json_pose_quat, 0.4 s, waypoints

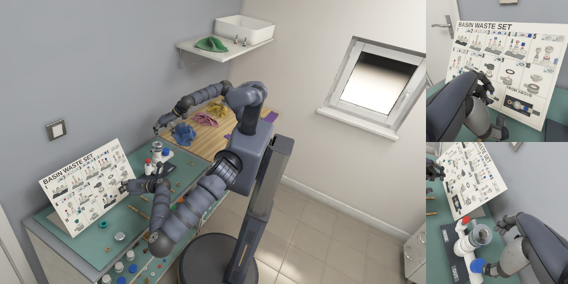R 501 -85 297, 1 1 -100, 85 53 1, 67, tips 15 6 125, 24 88 125, 6 87 126, -10 40 63, -22 39 59. L 509 198 142, 51 -41 -75, -78 -59 -21, 31, tips 16 -15 108, 16 -79 108, 6 -43 74, -10 -40 66, -21 -39 59. Base. Camera -96 983 1131, 23 -79 -57, -92 -37 14
{"right": {"position": [0.501, -0.085, 0.297], "rotation": [0.003, 0.484, 0.875, 0.005], "gripper": 0.067, "thumb": [0.015, 0.006, 0.125], "index": [0.024, 0.088, 0.125], "middle": [0.006, 0.087, 0.126], "ring": [-0.010, 0.040, 0.063], "little": [-0.022, 0.039, 0.059]}, "left": {"position": [0.509, 0.198, 0.142], "rotation": [0.061, 0.823, -0.448, 0.345], "gripper": 0.031, "thumb": [0.016, -0.015, 0.108], "index": [0.016, -0.079, 0.108], "middle": [0.006, -0.043, 0.074], "ring": [-0.010, -0.040, 0.066], "little": [-0.021, -0.039, 0.059]}, "base": [0.000, 0.000, 0.000]}

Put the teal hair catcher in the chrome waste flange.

{"right": {"position": [0.443, -0.181, 0.307], "rotation": [-0.001, 0.473, 0.881, 0.000], "thumb": [0.015, 0.005, 0.125], "ring": [-0.010, 0.040, 0.066]}, "left": {"position": [0.529, 0.295, 0.122], "rotation": [0.024, 0.806, -0.573, 0.149], "thumb": [0.016, -0.015, 0.107], "index": [0.015, -0.079, 0.108], "little": [-0.022, -0.039, 0.059]}}
